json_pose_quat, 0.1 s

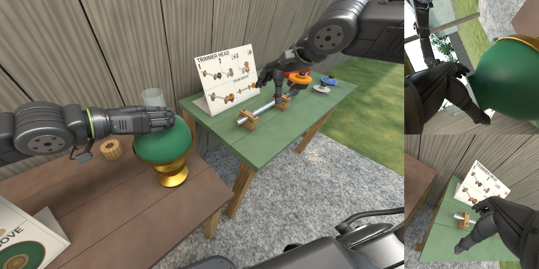R 469 -329 1061, 0 0 -100, 100 0 0, 81, tips 13 -10 103, 18 89 104, 3 90 105, -11 90 102, -24 88 86. L 469 14 1034, 79 -44 -42, 48 88 -1, 81, tips 13 18 100, 18 -96 100, 4 -96 101, -11 -97 98, -24 -94 81. Base. Camera 132 -24 1286, 68 -20 -70, -28 -96 0
{"right": {"position": [0.469, -0.329, 1.061], "rotation": [0.002, -0.707, -0.707, 0.000], "gripper": 0.081, "thumb": [0.013, -0.010, 0.103], "index": [0.018, 0.089, 0.104], "middle": [0.003, 0.090, 0.105], "ring": [-0.011, 0.090, 0.102], "little": [-0.024, 0.088, 0.086]}, "left": {"position": [0.469, 0.014, 1.034], "rotation": [0.519, 0.206, 0.818, -0.137], "gripper": 0.081, "thumb": [0.013, 0.018, 0.100], "index": [0.018, -0.096, 0.100], "middle": [0.004, -0.096, 0.101], "ring": [-0.011, -0.097, 0.098], "little": [-0.024, -0.094, 0.081]}, "base": [0.000, 0.000, 0.000]}

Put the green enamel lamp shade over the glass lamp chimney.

{"right": {"rotation": [0.001, -0.707, -0.707, 0.000]}, "left": {"position": [0.429, 0.050, 1.058], "rotation": [0.519, 0.206, 0.818, -0.138], "thumb": [0.013, 0.017, 0.100], "ring": [-0.010, -0.097, 0.098], "little": [-0.024, -0.094, 0.082]}}
